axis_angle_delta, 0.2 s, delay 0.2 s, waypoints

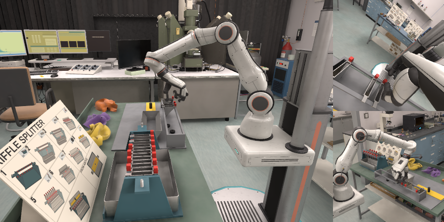R 446 -269 105, 0 0 -100, -100 -4 0, 13, tips 24 42 154, 25 91 157, 9 62 105, -14 57 94, -30 55 85. Base. Camera 555 970 509, -4 -94 -35, -100 4 1

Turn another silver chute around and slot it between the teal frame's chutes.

position: 0.1 0.0 -1.4; rotation: -0.51 -0.13 0.85 0.3; gripper: 1.4; thumb: 0.0 -0.1 0.1; index: 0.0 0.0 0.0; middle: 0.0 0.0 0.0; ring: 0.0 0.0 -0.1; little: 0.0 0.0 -0.1
base: 0.0 0.1 0.0
